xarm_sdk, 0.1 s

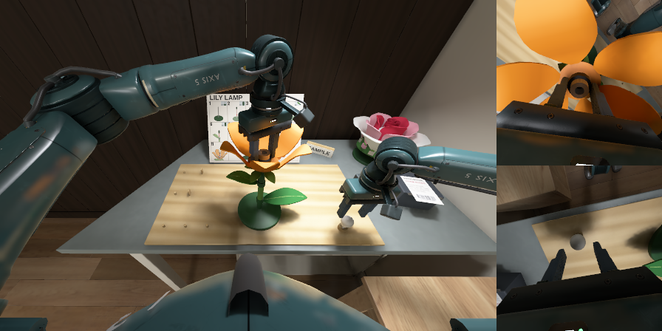R 374 -295 97, 0 0 -100, -3 100 0, 52. L 440 -37 251, 0 0 -100, -52 86 0, 41. Base. Head 0 42. Camera 113 0 513, 74 0 -67, 0 -100 0
right.set_servo_cartesian([374.4, -295.3, 97.0, -179.8, 0.0, -178.3])
right.set_gripper_position(401)
left.set_servo_cartesian([439.8, -36.8, 251.4, -179.9, 0.1, -149.0])
left.set_gripper_position(318)
base.move(0.0, 0.0, 0.0)
head.move(0.1, 42.0)

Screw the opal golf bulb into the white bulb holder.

right.set_servo_cartesian([374.7, -295.4, 96.6, -179.9, 0.0, -178.3])
left.set_servo_cartesian([439.8, -37.9, 250.4, -180.3, 0.3, -178.5])
left.set_gripper_position(242)
base.move(-0.1, 0.1, 0.0)
